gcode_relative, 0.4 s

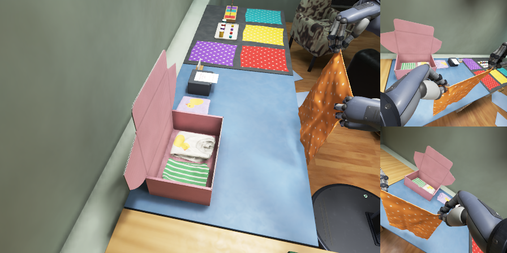R 499 -96 1215, 11 16 -98, 99 8 13, 0, tips 14 43 124, 22 49 125, 8 51 127, -13 47 121, -28 50 110. L 490 103 1159, -7 -78 -62, -100 10 0, 0, tips 14 -47 123, 22 -52 126, 5 -53 127, -12 -47 121, -28 -49 110. Base. Camera 812 648 1588, 14 -66 -73, -98 -19 -1

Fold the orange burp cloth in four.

T1 G91 G1 X-30.9 Y-2.4 Z-16.6 A3.9 B5.5 C1.1 S0.0
T2 G91 G1 X-25.3 Y5.0 Z8.2 A11.8 B0.6 C-0.5 S0.0
